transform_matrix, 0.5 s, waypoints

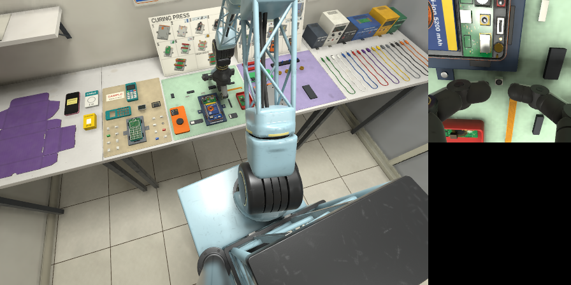R 655 -144 23, 0 0 -100, 99 -13 0, 20, tips 0 -23 157, 30 120 161, 0 20 160, -30 124 158. Base. Camera -1 178 831, 42 -18 -89, -39 -92 0
matrix: 0.127 0.992 -0.003 0.655 0.992 -0.127 0.003 -0.144 0.003 -0.004 -1.000 0.023; gripper: 0.020; thumb: 0.000 -0.023 0.157; index: 0.030 0.120 0.161; middle: 0.000 0.020 0.160; ring: -0.030 0.124 0.158
base: 0.000 0.000 0.000

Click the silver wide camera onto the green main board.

matrix: 0.127 0.992 0.000 0.655 0.992 -0.127 -0.001 -0.144 -0.001 0.000 -1.000 0.020; gripper: 0.019; thumb: 0.000 -0.021 0.157; index: 0.030 0.125 0.156; middle: 0.000 0.019 0.160; ring: -0.030 0.126 0.156
